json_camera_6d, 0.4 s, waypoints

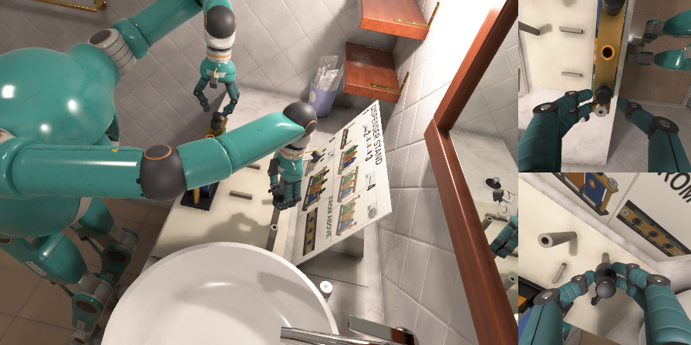R 51 62 919, -13 73 67, 44 65 -62, 22, tips 0 -21 144, 12 18 146, -12 19 146. L -116 -176 1014, -12 73 67, -99 -16 0, 34, tips 0 26 146, 12 -25 147, -12 -25 146. Base. Camera 773, 12 -73 -68
{"right": {"position": [0.051, 0.062, 0.919], "rotation": [0.886, -0.219, 0.408, 0.445, 0.651, -0.616], "gripper": 0.022, "thumb": [0.000, -0.021, 0.144], "index": [0.012, 0.018, 0.146], "middle": [-0.012, 0.019, 0.146]}, "left": {"position": [-0.116, -0.176, 1.014], "rotation": [-0.111, 0.666, -0.738, -0.987, -0.160, 0.005], "gripper": 0.034, "thumb": [0.000, 0.026, 0.146], "index": [0.012, -0.025, 0.147], "middle": [-0.012, -0.025, 0.146]}, "base": [0.000, 0.000, 0.000]}

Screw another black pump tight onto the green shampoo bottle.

{"right": {"position": [0.051, 0.061, 0.919], "rotation": [0.886, -0.220, 0.408, 0.445, 0.651, -0.615], "gripper": 0.007, "thumb": [0.000, 0.000, 0.136], "index": [0.012, 0.003, 0.140], "middle": [-0.012, 0.001, 0.139]}, "left": {"position": [-0.116, -0.175, 1.013], "rotation": [0.703, 0.539, -0.463, -0.701, 0.419, -0.577], "gripper": 0.034, "thumb": [0.000, 0.025, 0.146], "index": [0.012, -0.024, 0.147], "middle": [-0.012, -0.025, 0.146]}, "base": [0.000, 0.000, 0.000]}
